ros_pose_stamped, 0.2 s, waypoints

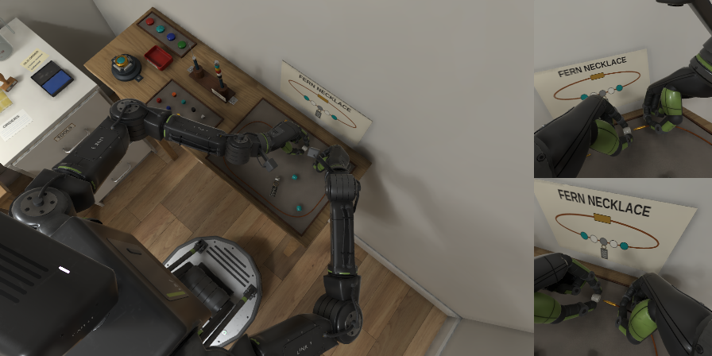R 598 -79 921, -6 47 -88, 100 0 -6, 0, tips 18 38 106, 19 50 108, 6 44 67, -10 42 59, -22 41 54. L 593 -23 941, 34 -49 -80, -93 -3 -37, 4, tips 16 -32 124, 16 -57 125, 6 -44 67, -10 -41 60, -21 -41 54. Base. Camera 244 -186 1795, 23 20 -95, 65 -76 -1
right_pose: {position: {x: 0.5979, y: -0.0790, z: 0.9209}, orientation: {x: -0.690, y: -0.680, z: -0.151, w: 0.195}}
right_gripper: {position: 0.0000}
right_thumb: {thumb_x: 0.0176, thumb_y: 0.0381, thumb_z: 0.1061}
right_index: {index_x: 0.0193, index_y: 0.0501, index_z: 0.1079}
right_middle: {middle_x: 0.0064, middle_y: 0.0441, middle_z: 0.0666}
right_ring: {ring_x: -0.0101, ring_y: 0.0417, ring_z: 0.0594}
right_little: {little_x: -0.0217, little_y: 0.0407, little_z: 0.0536}
left_pose: {position: {x: 0.5929, y: -0.0234, z: 0.9411}, orientation: {x: 0.649, y: -0.694, z: 0.310, w: 0.043}}
left_gripper: {position: 0.0041}
left_thumb: {thumb_x: 0.0156, thumb_y: -0.0316, thumb_z: 0.1242}
left_index: {index_x: 0.0159, index_y: -0.0574, index_z: 0.1251}
left_middle: {middle_x: 0.0064, middle_y: -0.0439, middle_z: 0.0666}
left_ring: {ring_x: -0.0102, ring_y: -0.0415, ring_z: 0.0597}
left_little: {little_x: -0.0212, little_y: -0.0407, little_z: 0.0541}
base: {forward: 0.0000, left: 0.0000, turn_left: 0.000}

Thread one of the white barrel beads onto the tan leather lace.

right_pose: {position: {x: 0.5979, y: -0.0791, z: 0.9207}, orientation: {x: -0.690, y: -0.680, z: -0.151, w: 0.195}}
right_thumb: {thumb_x: 0.0176, thumb_y: 0.0402, thumb_z: 0.1047}
right_index: {index_x: 0.0193, index_y: 0.0469, index_z: 0.1056}
right_middle: {middle_x: 0.0064, middle_y: 0.0442, middle_z: 0.0669}
right_ring: {ring_x: -0.0105, ring_y: 0.0422, ring_z: 0.0586}
right_little: {little_x: -0.0214, little_y: 0.0407, little_z: 0.0536}
left_pose: {position: {x: 0.5935, y: -0.0269, z: 0.9400}, orientation: {x: 0.636, y: -0.703, z: 0.312, w: 0.053}}
left_gripper: {position: 0.0000}
left_thumb: {thumb_x: 0.0158, thumb_y: -0.0368, thumb_z: 0.1230}
left_index: {index_x: 0.0163, index_y: -0.0519, index_z: 0.1237}
left_middle: {middle_x: 0.0063, middle_y: -0.0437, middle_z: 0.0657}
left_ring: {ring_x: -0.0103, ring_y: -0.0415, ring_z: 0.0597}
left_little: {little_x: -0.0210, little_y: -0.0407, little_z: 0.0536}
